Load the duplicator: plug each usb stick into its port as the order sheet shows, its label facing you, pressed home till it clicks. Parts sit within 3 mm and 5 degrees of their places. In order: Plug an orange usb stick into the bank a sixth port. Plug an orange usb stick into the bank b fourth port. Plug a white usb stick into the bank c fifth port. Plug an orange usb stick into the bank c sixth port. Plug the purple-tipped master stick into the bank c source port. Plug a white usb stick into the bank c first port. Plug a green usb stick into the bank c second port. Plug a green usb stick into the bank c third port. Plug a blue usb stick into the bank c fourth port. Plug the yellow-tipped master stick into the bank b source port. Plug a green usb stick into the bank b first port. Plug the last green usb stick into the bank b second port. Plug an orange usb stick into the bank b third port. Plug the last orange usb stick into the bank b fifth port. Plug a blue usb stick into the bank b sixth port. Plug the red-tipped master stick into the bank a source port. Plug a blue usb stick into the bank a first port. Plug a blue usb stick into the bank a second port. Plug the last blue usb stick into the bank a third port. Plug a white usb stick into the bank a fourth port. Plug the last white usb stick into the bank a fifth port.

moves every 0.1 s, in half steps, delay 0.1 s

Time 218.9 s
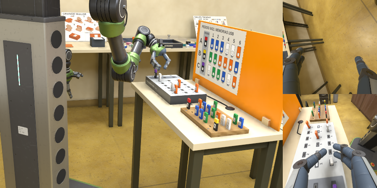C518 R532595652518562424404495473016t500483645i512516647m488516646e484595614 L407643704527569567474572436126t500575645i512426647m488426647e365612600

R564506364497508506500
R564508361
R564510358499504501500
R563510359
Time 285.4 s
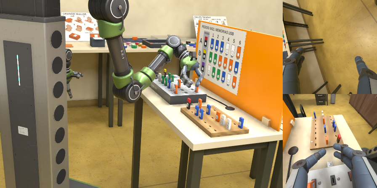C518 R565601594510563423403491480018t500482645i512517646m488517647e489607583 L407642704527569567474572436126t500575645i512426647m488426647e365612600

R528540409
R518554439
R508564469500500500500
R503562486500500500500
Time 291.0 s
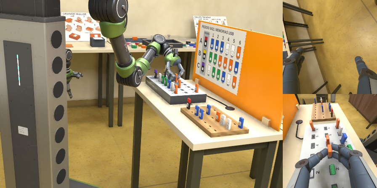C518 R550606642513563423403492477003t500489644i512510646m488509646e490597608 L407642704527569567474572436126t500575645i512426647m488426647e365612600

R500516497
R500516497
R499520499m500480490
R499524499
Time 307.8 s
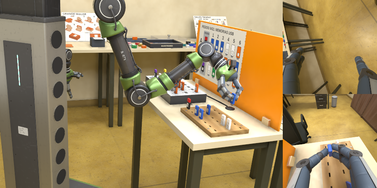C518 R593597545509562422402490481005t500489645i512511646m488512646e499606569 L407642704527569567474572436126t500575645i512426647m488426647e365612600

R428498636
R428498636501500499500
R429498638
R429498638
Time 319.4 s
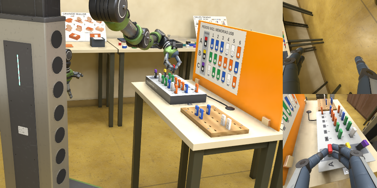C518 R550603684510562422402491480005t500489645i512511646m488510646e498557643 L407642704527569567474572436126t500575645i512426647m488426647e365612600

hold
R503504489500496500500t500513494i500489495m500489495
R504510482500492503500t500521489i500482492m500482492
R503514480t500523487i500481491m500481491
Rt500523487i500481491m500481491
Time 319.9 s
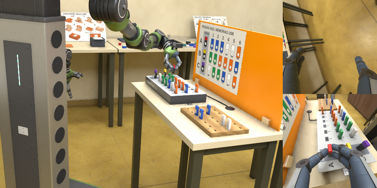C518 R551604683511562422403491479003t500489644i512510646m488510646e498560641 L407643704527569567474572436126t500575645i512426647m488426647e365612600

R500508492
R499508496
R500512497
R499516499
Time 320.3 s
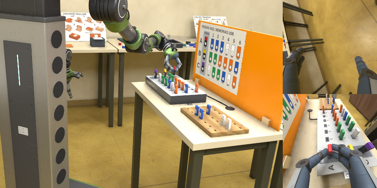C518 R551606682512562423403490477003t500490644i512510645m488510646e497564640 L407642704527569567474572436126t500575645i512426647m488426647e365612600

R499518499
R497522497
R499522496
R499520496500500500500
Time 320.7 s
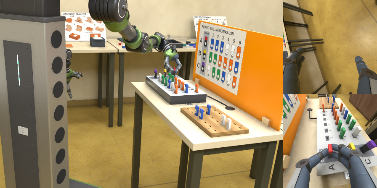C518 R551608682512562423403490477003t500490644i512510645m488510646e498562640 L407642704527569567474572436126t500575645i512426647m488426647e365611600

R499510496
R500496497
R499494496
hold
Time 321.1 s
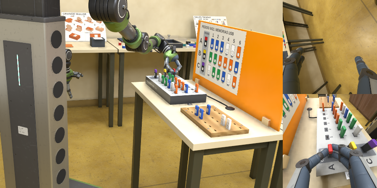C518 R551609682512562422403490477003t500490644i512510645m488510646e498562640 L407643704527569567474572436126t500575645i512426647m488426647e365612600

R499494496t500522488i500480490m500480490
hold
hold
hold
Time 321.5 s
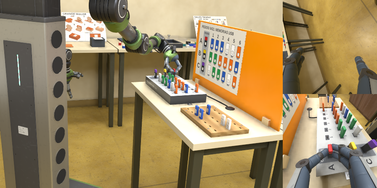C518 R551609682512562423403490477003t500490644i512510646m488510646e497564640 L407643704527569567474572436126t500575645i512426647m488426647e365612600

R499496499t500511495i500490496m500490496
R499498499t500500499i500499500m500499500
R499496499t500499500i500501500m500501500
R499494499t500498500i500503500m500503500
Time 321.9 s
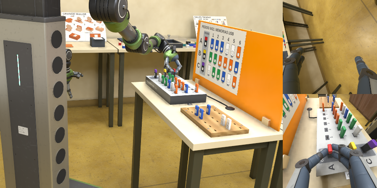C518 R551609682512562423403490477006t500488644i512511646m488511647e497563640 L407642704527569567474572436126t500575645i512426647m488426647e365612600

R500482497t500497500i500504500m500504500
R499466496
R499444496m500503500
R499430493t500498501i500502500m500502500
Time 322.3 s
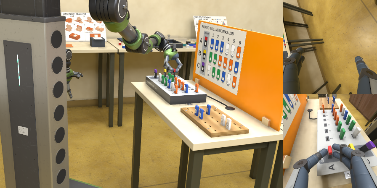C518 R551605682512562423403490477012t500485644i512515646m488514647e497563640 L407642704527569567474572436126t500575645i512426647m488426647e365611600

R501430470t500498501m500502500
R505442441t500498501
R508464401
R512480374t500499500
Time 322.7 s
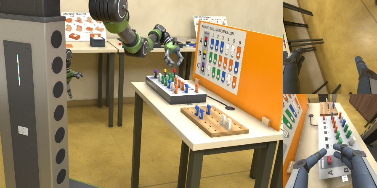C518 R552595677512563423403490477016t500483645i512516646m488516647e497568637 L407643704527569567474572436126t500575645i512426647m488426647e365612600

R512492357t500499500i500501500
R513496350497502500500
R513500350
R514500349497504500500
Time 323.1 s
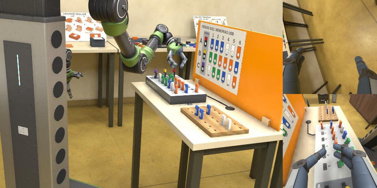C518 R554594655512563423403490477017t500482645i512517646m488516647e496585623 L407642704527569567474572436126t500575645i512426647m488426647e365612600

R514502349
R513500350
R513502350
R513500350499502499500
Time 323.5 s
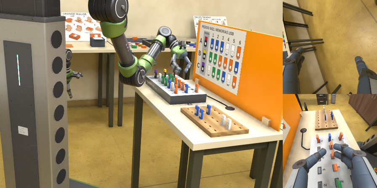C518 R556594632511563423403490478018t500482645i512517646m488517647e494596607 L407642704527569567474572436126t500575645i512426647m488426647e365612600

R513500350
R513500350
R512500351500502500500
R512500351
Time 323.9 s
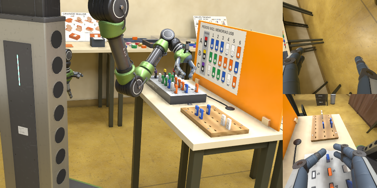C518 R558594608511563423403490479018t500482645i512517646m488517647e491604592 L407642704527569567474572436126t500575645i512426647m488426647e365612600

R512500351
R512500351497502500500
R513500353
R513502353499502499500
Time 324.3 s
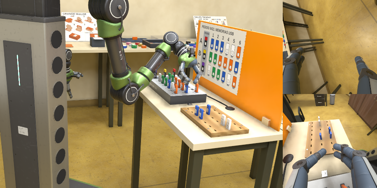C518 R561595585510563423403490480018t500482645i512517646m488517647e487608579 L407642704527569567474572436126t500575645i512426647m488426647e365612600

R512504360
R510512373
R508530401
R504552431
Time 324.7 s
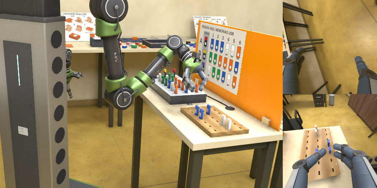C518 R563596563509563423402490481018t500482645i512517646m488517647e481611570 L407642704527569567474572436126t500575645i512426647m488426647e365612600

R501570462
R498578482
R499576493
R497568497
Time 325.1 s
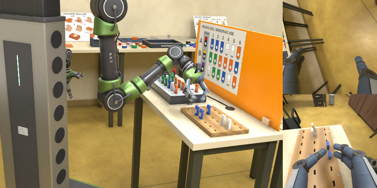C518 R563607556509562422402490481018t500482645i512517646m488517647e473611565 L407642704527569567474572436126t500575645i512426647m488426647e365612600

R499554499500500500500
R499538499
R499522499
hold
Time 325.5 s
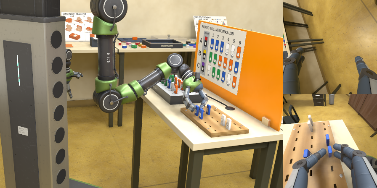C518 R563615556509562422402490481018t500482645i512517646m488517647e469612563 L407642704527569567474572436126t500575645i512426647m488426647e365612600

hold
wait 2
R500502500t500501500m500499500
R499504501t500504499i500497500m500496499
Rt500505500i500496500m500495500
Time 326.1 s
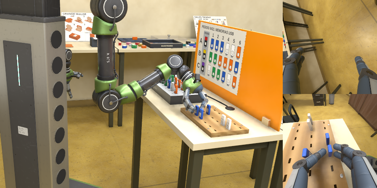C518 R563616556509562422402490481017t500482645i512517646m488516647e468612562 L407642704527569567474572436126t500575645i512426647m488426647e365612600

hold
Rt500504500i500496500m500496500
Rt500503500i500496500m500497500
Rt500501500i500499500m500498500
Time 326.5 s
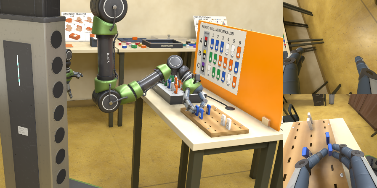C518 R563617557509562422402490481008t500487645i512513646m488512647e468612562 L407642704527569567474572436126t500575645i512426647m488426647e365612600

Rt500504498i500498499m500496498
Rt500508496i500496498m500494497
R500496497i500495498
R499484499i500495498m500494498
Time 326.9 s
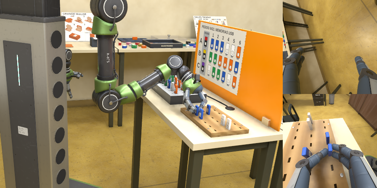C518 R563617557509562422402490481005t500489645i512512646m488510646e468612562 L407642704527569567474572436126t500575645i512426647m488426647e365612600

R499466499
R500444500
R500426500
R499412499
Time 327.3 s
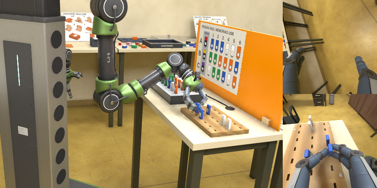C518 R563613557509562422402490481005t500489644i512512646m488510646e470612563 L407642704527569567474572436126t500575645i512426647m488426647e365612600

R499406499
R497408506
R497414520
R495434557
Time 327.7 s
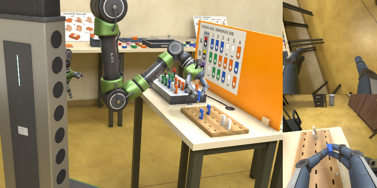C518 R563599557509562422402490481005t500489644i512512646m488510646e477611566 L407642704527569567474572436126t500575645i512426647m488426647e365612600

R494456592
R491478623
R488490640
R487496647
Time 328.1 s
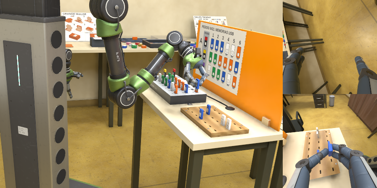C518 R563590569509562422402490480005t500489644i512512646m488510646e485610573 L407642704527569567474572436126t500575645i512426647m488426647e365612600

R486498649
R487498650
R487498650
R487498650501500499500
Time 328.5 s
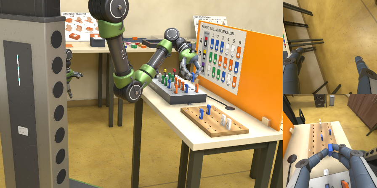C518 R561590593509562422402490481005t500489644i512512646m488510646e491606584 L407642704527569567474572436126t500575645i512426647m488426647e365612600

R486498651
R486498651
R487498650
R487498650
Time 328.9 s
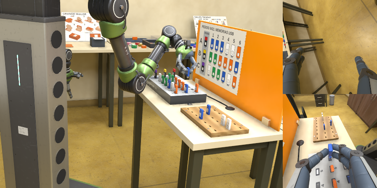C518 R559590617509562422402491481005t500489644i512512646m488510646e495601598 L407642704527569567474572436126t500575645i512426647m488426647e365612600

R487498650
R487498650
R488498649
R490502642503498500500
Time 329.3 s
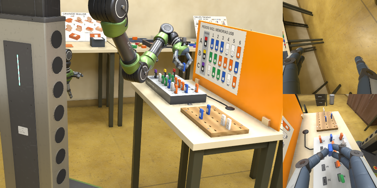C518 R558590641509562422402491481005t500489644i512512646m488510646e497591614 L407642704527569567474572436126t500575645i512426647m488426647e365612600

R490510627
R491530598
R493550567
R497562534
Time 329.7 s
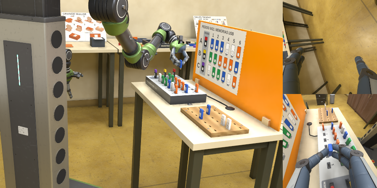C518 R556592663510562422402491480005t500489644i512512646m488510646e499579627 L407643704527569567474572436126t500575645i512426647m488426647e365612600

R497564514
R497554503
R499540499
R499524499
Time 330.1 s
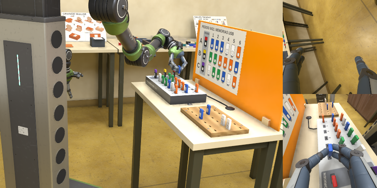C518 R556601667510562422402491480005t500489644i512512646m488510646e498578629 L407642704527569567474572436126t500575645i512426647m488426647e365612600

hold
Rt500506499i500494498
hold
hold
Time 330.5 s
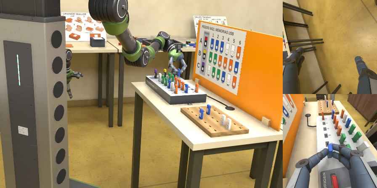C518 R556605667510562422402491480005t500489645i512512646m488510646e498578628 L407642704527569567474572436126t500575645i512426647m488426647e365612600

hold
R501508496499496504500t500509495i500493497m500492496
R501516493499492507500t500517491i500487494m500485493
R501520493499492507500t500523486i500481491m500480490
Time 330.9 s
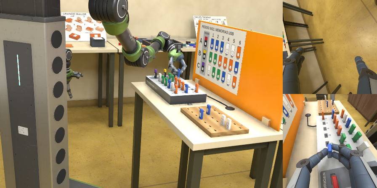C518 R556605667510562423403490480005t500489645i512511646m488510646e498579628 L407642704527569567474572436126t500575645i512426647m488426647e365612600

R500518494t500523487
R500516497i500481491
R500516497m500480490
R500520497
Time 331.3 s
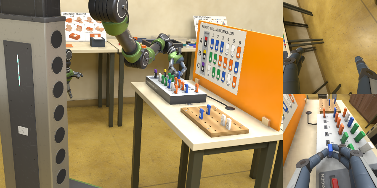C518 R556608666511562422404487476003t500490644i512511646m488510646e498580627 L407642704527569567474572436126t500575645i512426647m488426647e365612600

R500524497
R500524497
hold
R500508497
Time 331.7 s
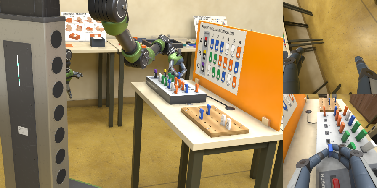C518 R556610667511562422404488476003t500491644i512511645m488510646e498580627 L407642704527569567474572436126t500575645i512426647m488426647e365611600

R499496496
hold
R500496497
hold
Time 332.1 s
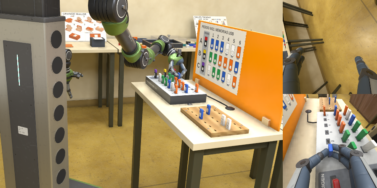C518 R556610666511562422404487476003t500491644i512511646m488510646e498580627 L407643704527569567474572436126t500575645i512426647m488426647e365612600

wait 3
Rt500511495i500490496m500489496
R499498499t500499500i500499500m500499500
Rt500499500i500501500m500501500
R500494497t500498500i500503500m500503500
R500482497t500498500i500503500m500503500
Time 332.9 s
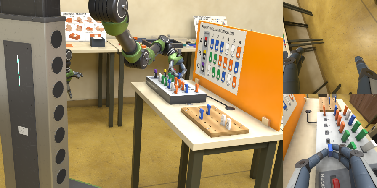C518 R556610667511562423404487476006t500488644i512512646m488511646e498580627 L407642704527569567474572436126t500575645i512426647m488426647e365612600

R500466497
R499444499t500498500m500502500
R499428493t500497500i500501500m500502500
R504428467t500497501i500501500m500502500
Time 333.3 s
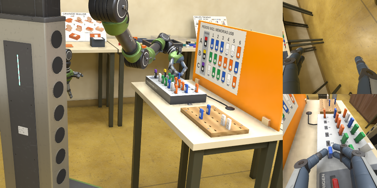C518 R557606666511562423404487476011t500486644i512515646m488514646e498580627 L407642704527569567474572436126t500575645i512426647m488426647e365612600

R511440435t500497501i500501500m500502500
R519462398499502499500i500501500
R524478373
R526490357t500499500m500501500
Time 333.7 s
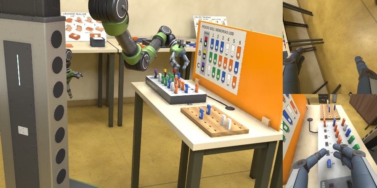C518 R558596659511563423404488476016t500483645i512516646m488516646e498583623 L407643704527569567474572436126t500575645i512426647m488426647e365612600

R527496350499502499500
R526498348499502499500
R526498348499504499500
R526498348
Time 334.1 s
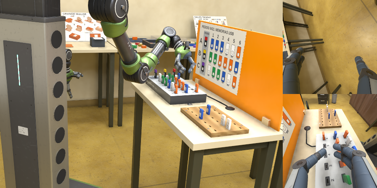C518 R562595636511563423403488477017t500482645i512516646m488517646e498594609 L407642704527569567474572436126t500575645i512426647m488426647e365612600

R526498348
R526498348499502499500
R527498347
R528498348500502497500
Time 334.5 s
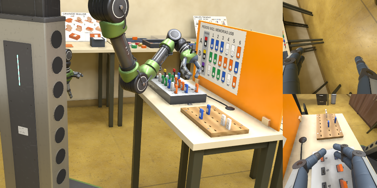C518 R567595612510563423403488478017t500482645i512516646m488517646e496602595 L407642704527569567474572436126t500575645i512426647m488426647e365612600

R527500350
R526498348499502499500
R524500350499502499500
R524502356
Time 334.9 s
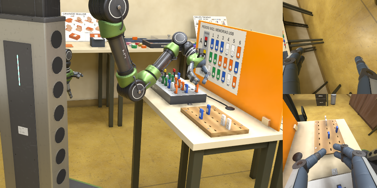C518 R571595588509563423403489480017t500482645i512516646m488517646e493606582 L407642704527569567474572436126t500575645i512426647m488426647e365612600

R523508365500502497500
R519526392
R514546421
R507566453
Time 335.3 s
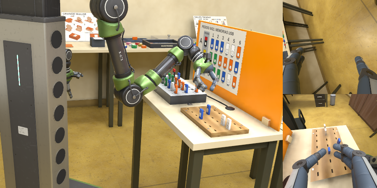C518 R575597566509563423402490481017t500482645i512516646m488517646e490609574 L407642704527569567474572436126t500575645i512426647m488426647e365612600

R501578476499500499500
R497578492
R497572497
R497556500
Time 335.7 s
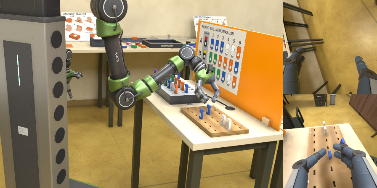C518 R576608561509562422402490481017t500482645i512516646m488517646e484610569 L407642704527569567474572436126t500575645i512426647m488426647e365612600

R499542499
R499524499
hold
hold
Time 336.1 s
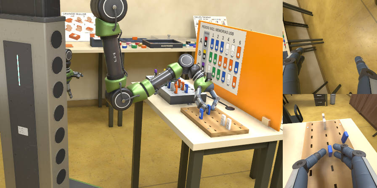C518 R576616561509562422402490481017t500482645i512516646m488517646e481611568 L407642704527569567474572436126t500575645i512426647m488426647e365612600

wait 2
Ri500501500
R497500500t500503499i500498499m500498499
Rt500503500i500498500m500497500
Rt500504500i500497500m500496500
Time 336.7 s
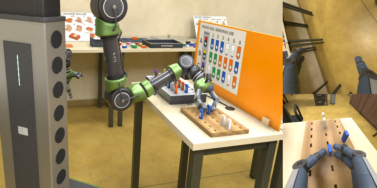C518 R576616561509562422402490481016t500483645i512516646m488516646e480611568 L407642704527569567474572436126t500575645i512426647m488426647e365612600

Rt500503501i500497501m500496501
Rt500504500i500496500m500496500
Rt500503500i500496500m500496500
Rt500502499i500498499m500498499
